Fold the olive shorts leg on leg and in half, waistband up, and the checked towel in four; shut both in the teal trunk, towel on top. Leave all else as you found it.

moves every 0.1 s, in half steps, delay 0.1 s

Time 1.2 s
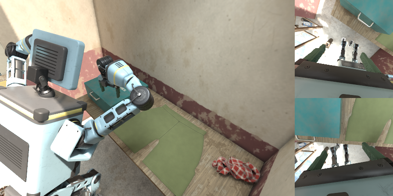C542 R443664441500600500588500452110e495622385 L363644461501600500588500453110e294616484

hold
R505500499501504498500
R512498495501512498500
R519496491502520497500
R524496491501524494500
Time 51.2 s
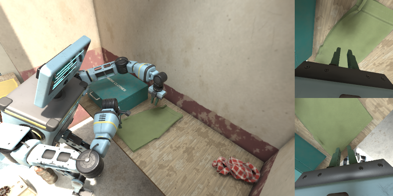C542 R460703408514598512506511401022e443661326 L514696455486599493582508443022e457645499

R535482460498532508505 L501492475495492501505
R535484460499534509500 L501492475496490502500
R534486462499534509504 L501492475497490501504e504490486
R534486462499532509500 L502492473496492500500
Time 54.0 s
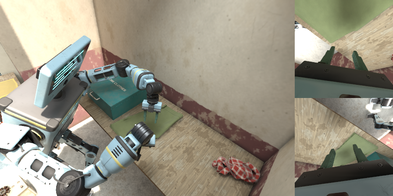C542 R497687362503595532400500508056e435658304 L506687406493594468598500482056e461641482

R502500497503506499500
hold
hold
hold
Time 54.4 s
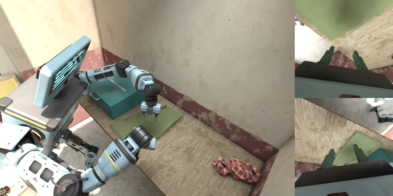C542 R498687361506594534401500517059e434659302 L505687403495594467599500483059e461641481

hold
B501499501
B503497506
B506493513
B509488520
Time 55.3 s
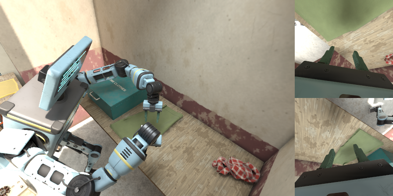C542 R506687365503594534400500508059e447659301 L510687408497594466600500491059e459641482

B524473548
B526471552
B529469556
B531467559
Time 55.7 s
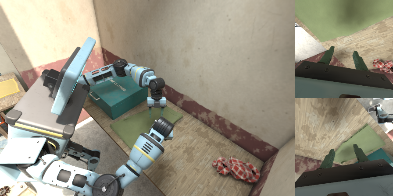C542 R519687375498594534400500494059e470659303 L517687417502594466600500506059e456641484

B532465561
B532465562
B533464564
B533464565
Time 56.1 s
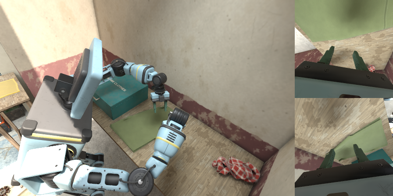C542 R535687389492594533403500476059e499659310 L524687430508594467597500524059e452641485

B533464564
B533465563
B532466562
B531467560
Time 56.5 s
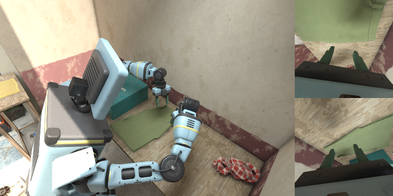C542 R547687408485594531410500457059e528659323 L529687446515594470590500543059e448641485

B529468557
B527470553
L500500500 B525472549
B522475544
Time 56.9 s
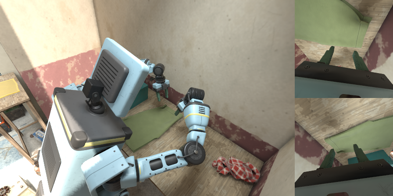C542 R554687424480594528418500443059e551659339 L530687459519594472583500556059e443641485

B519478539
B517480534
B514484528
B511487522
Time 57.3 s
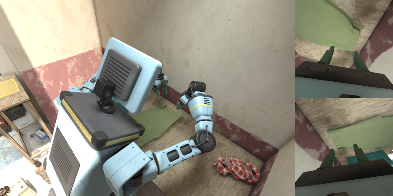C542 R558687440477594525426500432059e565659353 L530687471523594475574500567059e441641484

B507491515
B504495508
hold
hold
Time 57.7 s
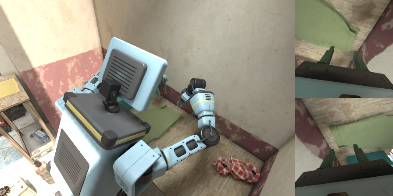C542 R560687445475594524430500429059e571659359 L529687475524594476570500571059e440641484

R504514500 L509536496
R512528500 L521572489
R516536500500502500500 L523586488500502500500
R513534501 L522578490
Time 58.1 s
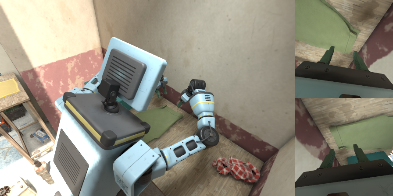C542 R560690445476594524430500429059e571660358 L531695474524594476570500571059e442645484

R508530502 L517570491e517532494
R508530502 L515564490498502499500e518528492
R510530503500502500500 L514558492
R510532503 L511554493
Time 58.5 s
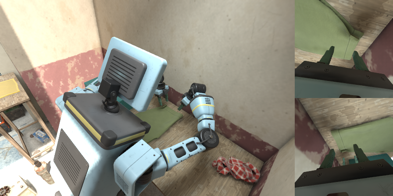C542 R563697445476594524429500429059e571664357 L536710472524594476571500570059e446653482

R507530504 L508548495
R506530506 L504544498
R505528508 L504540498
R505530508499500502500 L501536498
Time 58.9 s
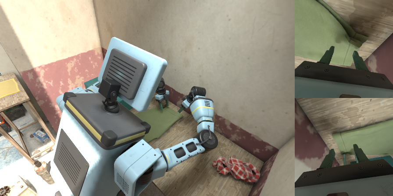C542 R565703446476594525429500430059e571667358 L537721471524594475571500570059e449659481

R506530506 L500528500
R505528508497498501500 L499520502
R502524508 L492510509
R501522510 L483502520
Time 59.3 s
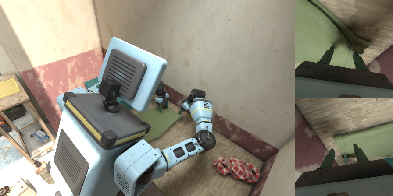C542 R566710448475594523429499430059e569669360 L538728471524594475571500570059e449663481

R501522510499500502500 L473500530500500500497e475492515
R500522512 L468500539500500500496
R500520512 L472500535500500500490
R500518512500500500500 L481500528500500500503
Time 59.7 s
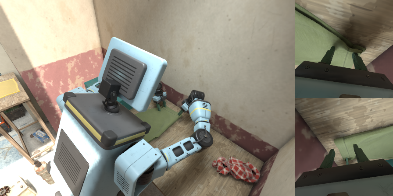C542 R566715450474594522429497429059e568671362 L532728477524594475571500570055e444662484

R497520512499500502500 L497488517499500502500
R497520512 L512478507498502503500
R497520512499498502500 L522472502498502503500
R497518512 L526474499498502503500
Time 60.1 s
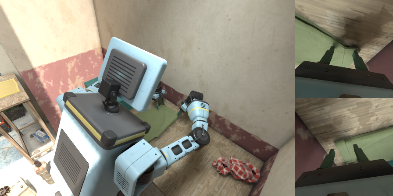C542 R565719453473594522429496429059e565673365 L531726481523594474572501569058e444662484

R496516511497500501500 L527486497498502503500
R497514510497500501500 L527498497497500505500
R497510510499498502500 L528506496495500504500
R498508508 L528510496
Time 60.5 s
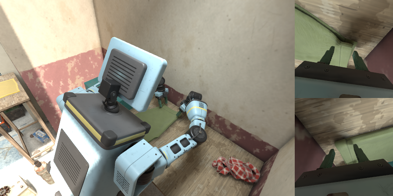C542 R565722455472594520430495429059e563674369 L536722481521594473573504569058e452661479

R497504505499500502500 L518508497499502502500
hold
hold
hold
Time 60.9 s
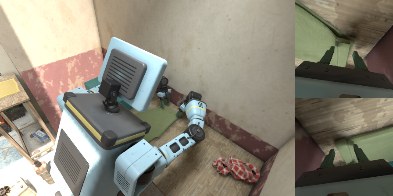C542 R564724456471594519431493428059e561674371 L541724480519594470573507568058e457663475

R499510502 L499506502
R495520504 L498514503
R492524505 L497518505
R492522505 L496516507
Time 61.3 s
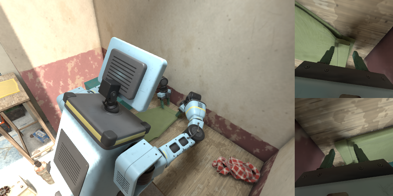C542 R564726457471594519431493428059e561675371 L540725481519594470573507568058e457664475

R494522503 L496516507
R494522503 L495516504
R496514502
hold
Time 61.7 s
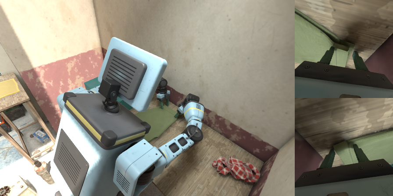C542 R562730457471594519431493428059e560677372 L540728482519594470573507568058e457666475

R500500500
hold
hold
R500504500 L502504501
R500506500 L500506500
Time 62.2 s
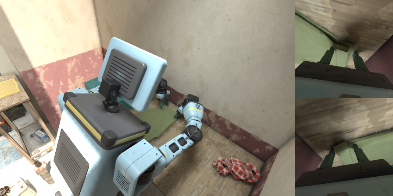C542 R562731458471594519431493428059e559677372 L539729482519594470573507568058e457666475

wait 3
R500504500
R500506500
R500506500
hold
hold
R498506499501500498492 L498504499500500500493
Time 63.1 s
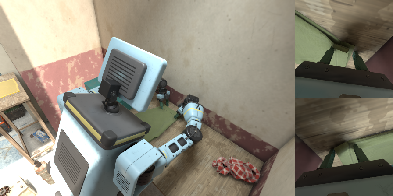C542 R562732458471594519431493428059e559678372 L539730482519594470573507568058e457667475

R496506495501500498486 L496506495500500500487
R496506495 L496506495
R496506495500500500491 L495506497501500498490
R496506495 L495506497
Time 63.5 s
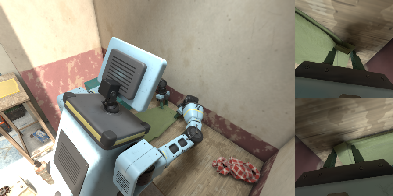C542 R561732457471594520430494428045e560678371 L539730481519594470573507568045e456667476

R496506495500500500494 L495506497500500500495
R494506494 L493506496e494492506
R497506494498500499493 L493506496502500501493
R495506492 L494506494
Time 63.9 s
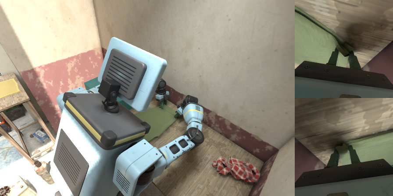C542 R560732456471594520431494428031e561679370 L538729480519593470573507568031e454666477

R496506495500500500492 L493506496500500500492
R494506494500500500500 L493506496
R495508492498500499491 L493508496500500500491
R495508492498500499491 L493506496500500500491
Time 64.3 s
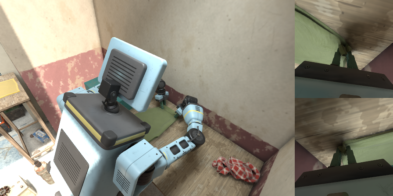C542 R559732455471594520431494428018e562679368 L537729479519594470573506568018e452665479

R495508492500500500494 L491508495501500503494
R497508494500500500494 L493508496501500503494
L497508498499500502494
R501510498497500501500
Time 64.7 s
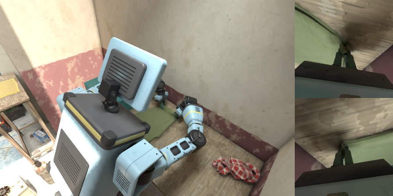C542 R558731454471593521431495428007e563679366 L536729478519594471573506568012e451664480

hold
hold
R499500497499500497500 L497498498502498501500
R498488496500502496500 L495488497503498499500
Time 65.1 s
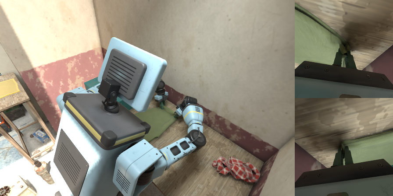C542 R558731454471593521431494428007e563679367 L536729478519594470573506568012e451664480

R497476494502502497500 L493478496504498498500
R497468494502502497500 L491468495505498496500
R494464494503502495500 L491462492503498495500
R492460493505502496500 L489460491503498495500
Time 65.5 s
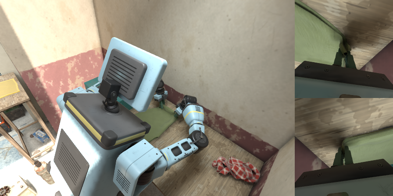C542 R557728453473594522430497429007e565678364 L535726477521594473572504569011e447661482

R488452488506504494500 L487452487506498494500
R484446484506504494500 L483446485506498494500
R480444479506502494500 L479442481506496494500e464456514
R477444477506502494500 L476444479506496494500e465456512
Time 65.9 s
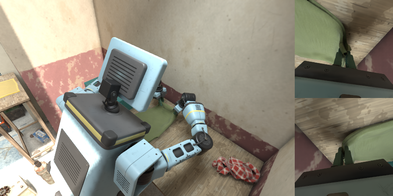C542 R555718451478594526428502431007e569674359 L532716474526594477571498570011e441654485

R475448476506504494500 L474450478506496494500e463460511
R475456476507504492500 L475456476507496492500
R474464473508504491500 L473462475508496491500
R473468475508504491500 L474466478508496491500
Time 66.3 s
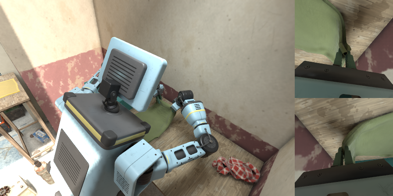C542 R549706445484593532427511433007e572670354 L526704469532593484568489573011e433646487

R483482485506504494500 L483482485
R496494495 L495494497501500498500
hold
hold
